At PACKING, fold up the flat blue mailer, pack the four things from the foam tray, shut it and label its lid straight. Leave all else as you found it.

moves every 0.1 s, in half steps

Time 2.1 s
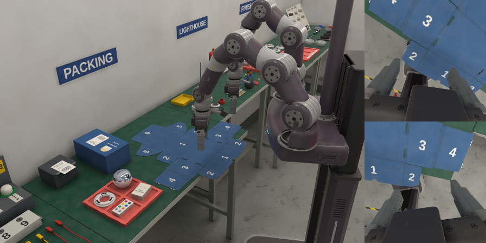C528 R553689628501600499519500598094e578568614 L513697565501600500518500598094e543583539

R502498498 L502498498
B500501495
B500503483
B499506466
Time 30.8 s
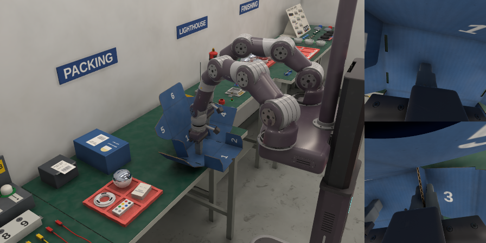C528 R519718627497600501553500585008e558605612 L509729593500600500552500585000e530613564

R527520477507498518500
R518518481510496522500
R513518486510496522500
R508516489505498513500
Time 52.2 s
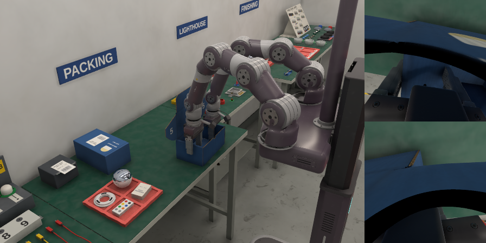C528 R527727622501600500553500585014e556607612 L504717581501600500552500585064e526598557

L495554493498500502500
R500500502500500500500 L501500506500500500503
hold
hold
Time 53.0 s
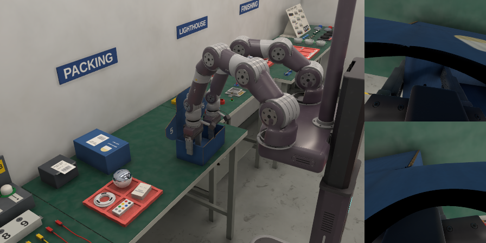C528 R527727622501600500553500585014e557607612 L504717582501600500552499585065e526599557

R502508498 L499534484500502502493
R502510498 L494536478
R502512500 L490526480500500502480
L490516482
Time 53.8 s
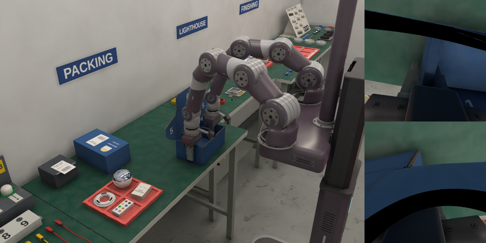C528 R527727622501600500553500585014e556607612 L501724576500600501553499585017e522603555

hold
hold
hold
hold
hold
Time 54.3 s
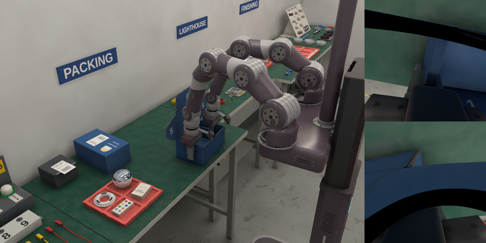C528 R527727622501600500553500585014e556607612 L501724576500600500552500585013e522603555

R504514501500500500508 L498506498500502500508
L498514498
L498520498
L500522498498500500508
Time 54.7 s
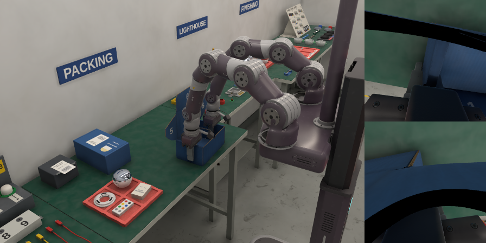C528 R527727622501600500553500585014e556608612 L501725576499600501552500585014e521604555

L500522498
L499520496
L499520496
L499522496
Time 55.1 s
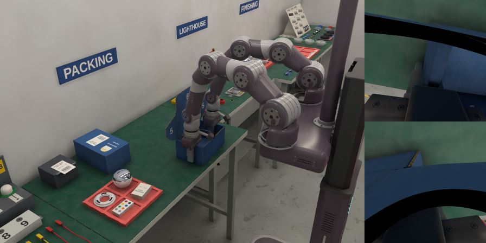C528 R527727622501600500553500585014e556608612 L501727576500600500552500585014e521606555

hold
hold
hold
hold
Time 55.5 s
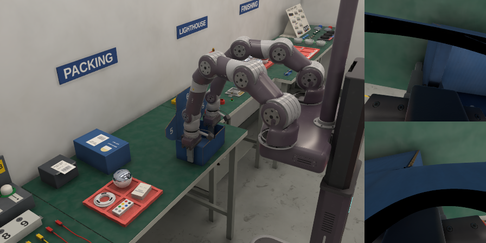C528 R527727622501600500553500585014e556608612 L501726576499600500552500585014e521606555

R504506501500500500518 L499510496500502500518
R504492501 L499492496
R504452501 L499454496
R502410498 L501414496
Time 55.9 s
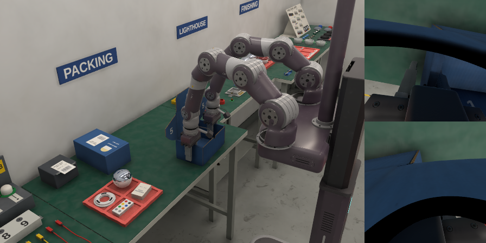C528 R527721623501600500553500585032e558604611 L500721576500600500553500585032e522602554

R505384497 L505390497
R510384500 L504388493
R529402516 L491402476498510500500
R550426535500500498540 L477422454498518500536
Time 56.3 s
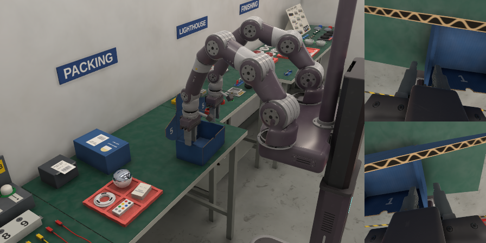C528 R531699625500600500553500585034e566586609 L499700572499600501557500582037e527585547

R573456550500500498540 L463450431498526500500
R590478559500500498540 L455472413498530500500
R596490561500500500522 L453484402498530500500
R598492561 L451488400498530500500
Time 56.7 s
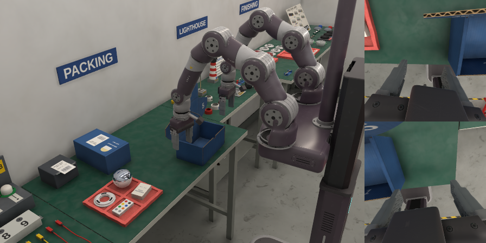C528 R545695635500600499552501585094e578579615 L491694557500600501570500571068e524579535

R599492563 L449488400498530500500
R599492563 L454488407498530502500
R599492563 L471490441498518502500
R601492564 L489494475
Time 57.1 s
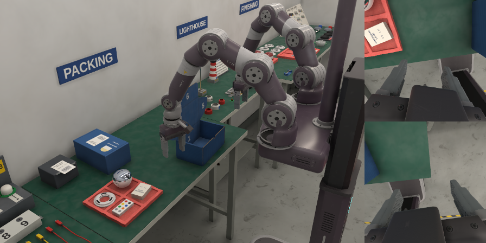C528 R567693651499600499552501585094e589576624 L482692540500600501583499556068e520578525

R601492566 L499498496
R592492560
R562494537
hold
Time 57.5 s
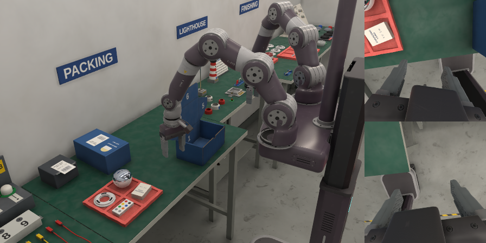C528 R582692661499600499552501585094e600575630 L482692540500600500582500557068e520578525

R504498501 L500500498500502500500
hold
L500498498
hold
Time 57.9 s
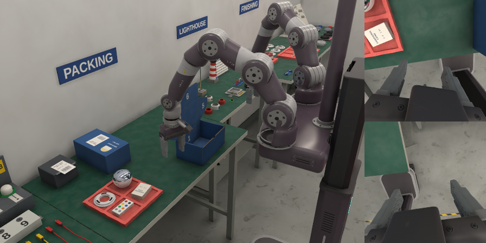C528 R582692661500600499552501585094e600575630 L482692540500600500583500556068e520578525

hold
R502498498 L503498496
R502496498 L503498495
L501498494
